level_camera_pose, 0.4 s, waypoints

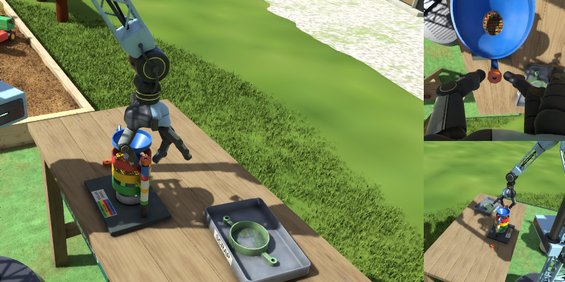R -105 664 965, 1 100 -1, 90 0 44, 38, tips 0 -31 176, 30 112 167, 0 30 178, -30 112 167. Base. Camera 1652, 6 52 85, 99 -12 0
R474666491501600499590500544038t500500500i500500500m500500500r500500500 B500500500

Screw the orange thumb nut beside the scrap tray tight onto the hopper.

R474666491500600500542500591028t500506500i500512490m500493500r500513490
